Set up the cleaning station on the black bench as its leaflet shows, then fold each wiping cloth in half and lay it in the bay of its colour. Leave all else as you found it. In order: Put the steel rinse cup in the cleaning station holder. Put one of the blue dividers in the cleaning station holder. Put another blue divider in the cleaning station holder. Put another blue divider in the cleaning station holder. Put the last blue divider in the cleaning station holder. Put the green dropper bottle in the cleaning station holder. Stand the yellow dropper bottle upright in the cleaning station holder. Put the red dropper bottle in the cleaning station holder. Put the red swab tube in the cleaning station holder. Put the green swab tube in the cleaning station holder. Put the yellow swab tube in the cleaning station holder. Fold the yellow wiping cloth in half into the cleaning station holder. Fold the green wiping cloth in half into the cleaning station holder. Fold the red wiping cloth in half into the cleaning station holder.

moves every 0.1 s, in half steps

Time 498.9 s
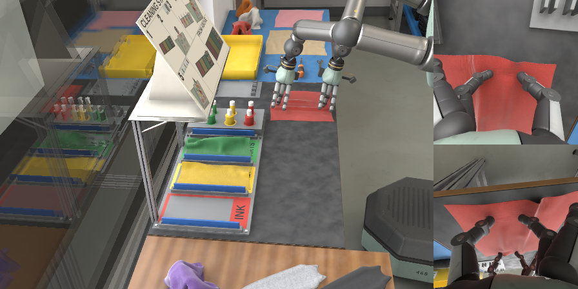C536 R595771699475597497487493401042t500470645i523602629m500530647r477602629e640666759 L548770706475597497514506599042t500530645i523398629m500470646r477398629e602677647

R503502518t500492501 L505502516t500506501
R503502518 L506502514t500506501
R502502515 L505502512t500506501
R503502511 L505502510t500506501
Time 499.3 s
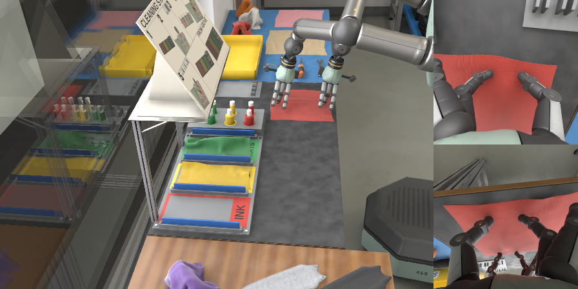C536 R595771701475597497487493401044t500468645i523602629m500530647r477602629e641666761 L549769708475597497514506599043t500531645i523398629m500470646r477398629e602677650

R502502507 L505502506t500506501
Rt500494501
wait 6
L504502501
R500496500 L503496497
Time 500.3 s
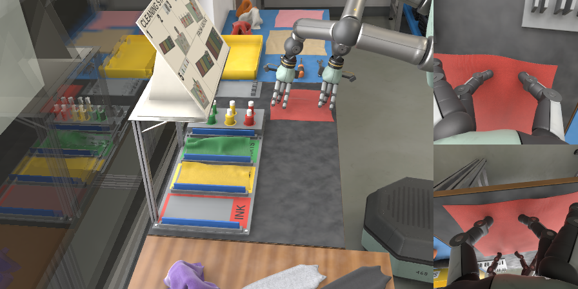C536 R595771702475597497487493401045t500468645i523602629m500530647r477602629e641666762 L549769709475597497514506599045t500532645i523398629m500470646r477398629e602677650

R500490492502502501500 L502490492500500500500
R498488479504502499500t500497501 L500488479502500499500t500502500
R499490464506500500500t500503500 L499488464506500500500t500497500
R498494458506500500500t500505499 L496494457506498500500
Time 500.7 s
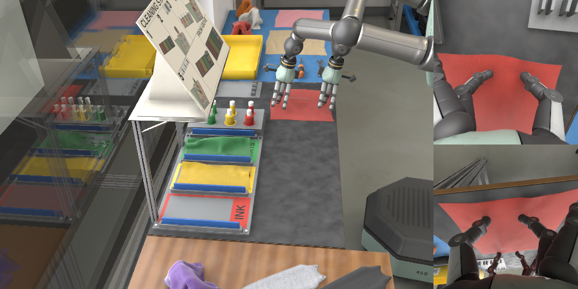C536 R594770698476597500486496401049t500464646i523602629m500530647r477602629e640665756 L548768705475597499514504599048t500535645i523398629m500470646r477398629e601675644

R498498458504500499500 L496498457504498499500t500496499
R497500468504500499500 L498500466504500499500
R500500481 L500500479
R501498490 L501498490
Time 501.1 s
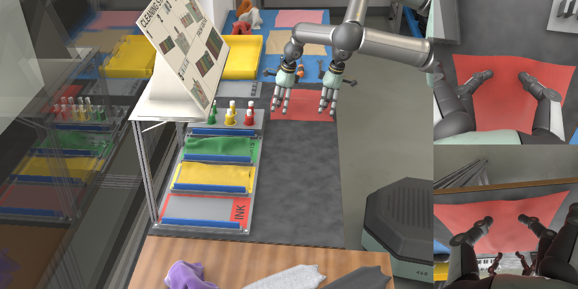C536 R593770690476597503486500401045t500468645i523602629m500530647r477602629e638666747 L547768697476597503513501599044t500532645i523398629m500470646r477398629e600675635

L502498499500500500500
hold
hold
hold
hold
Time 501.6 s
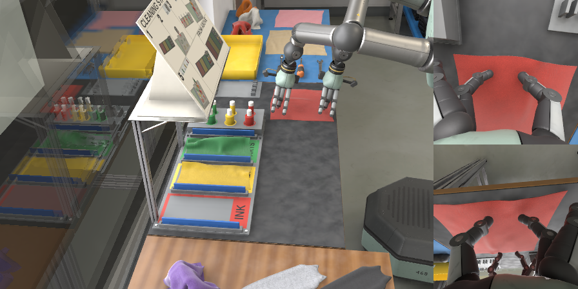C536 R593770690476597503486500401045t500468645i523602629m500530647r477602629e638666747 L547768697476597503513501599044t500531645i523398629m500470646r477398629e600675634

hold
R503498503
L501498502
R501498502
hold
